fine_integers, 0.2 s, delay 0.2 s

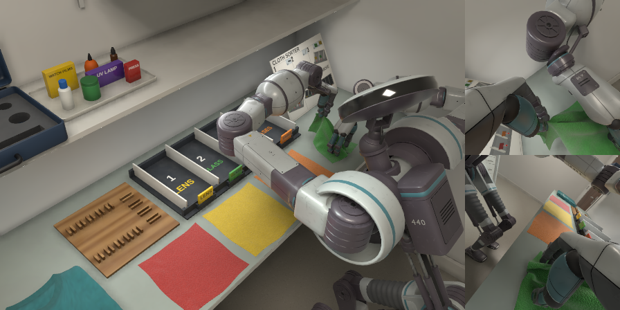R 445 -399 27, 0 1 -100, 3 100 1, 58, tips 21 19 153, 30 97 155, 6 98 154. L 573 -429 127, -1 -2 -100, 5 100 -2, 0, tips 19 -47 154, 30 -62 155, 5 -62 155. Base. Camera -192 963 1131, 53 -57 -63, -72 -69 2
44478,-39934,2672,395,31395,166,5822,2118,1870,15314,3017,9696,15469,624,9769,15446,57253,-42930,12709,-804,-31344,324,0,1867,-4737,15405,3022,-6182,15468,471,-6183,15457,0,0,0

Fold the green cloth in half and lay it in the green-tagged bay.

44491,-39914,1806,407,31382,158,5861,2127,1842,15315,3013,9696,15461,628,9779,15442,57252,-42930,12708,-801,-31342,328,0,2485,-7804,14188,2888,-4406,14672,640,-5212,14948,-2,7,3
